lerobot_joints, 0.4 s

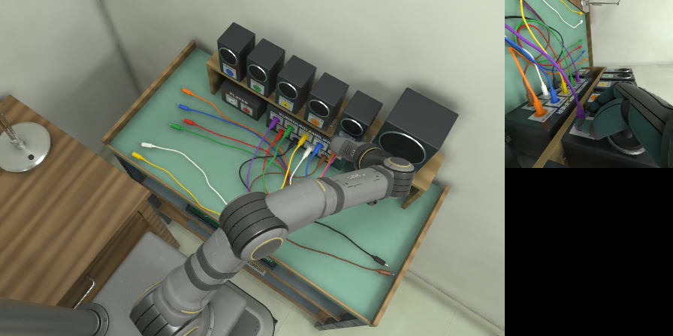R joints 15 42 -17 75 -112 -77 18, 588 -90 178, 60 12 -79, -13 99 5, 1, tips 15 30 104, 14 48 105, 5 38 53. Torso joints 589. Base. Camera 111 -148 1062, 32 21 -92, 56 -83 0
{"j1.pos": 15.1, "j2.pos": 42.5, "j3.pos": -16.9, "j4.pos": 74.9, "j5.pos": -112.3, "j6.pos": -77.4, "j7.pos": 17.8, "grip.pos": 1, "thumb_x.pos": 15.4, "thumb_y.pos": 29.5, "thumb_z.pos": 103.6, "index_x.pos": 13.9, "index_y.pos": 47.9, "index_z.pos": 105.3, "middle_x.pos": 5.4, "middle_y.pos": 37.7, "middle_z.pos": 53.0, "t1.pos": 588.9, "forward.pos": 0.0, "left.pos": 0.0, "turn_left.pos": 0.0}

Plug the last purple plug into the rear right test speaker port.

{"j1.pos": 16.1, "j2.pos": 46.0, "j3.pos": -16.4, "j4.pos": 69.3, "j5.pos": -112.6, "j6.pos": -80.0, "j7.pos": 18.1, "grip.pos": 0, "thumb_x.pos": 14.0, "thumb_y.pos": 50.9, "thumb_z.pos": 94.4, "index_x.pos": 17.9, "index_y.pos": 24.0, "index_z.pos": 93.3, "middle_x.pos": 5.4, "middle_y.pos": 37.7, "middle_z.pos": 52.9, "t1.pos": 588.8, "forward.pos": 0.2, "left.pos": 0.0, "turn_left.pos": 0.0}
